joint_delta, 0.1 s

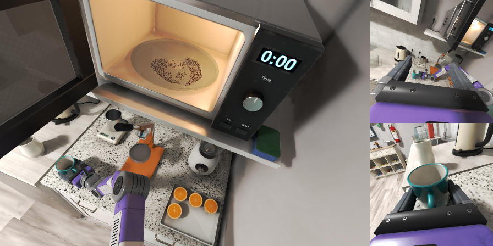R joints 22 78 13 85 125 45 -11, 643 -61 56, 79 56 -25, 58 -82 0, 77. L joints 36 -26 -11 121 66 89 79, 295 263 585, 67 -74 -8, -72 -67 16, 94. Torso joints 399. Camera 127 -261 959, 50 -41 -76, -44 -88 18

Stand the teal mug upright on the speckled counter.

R501507499493496502502490
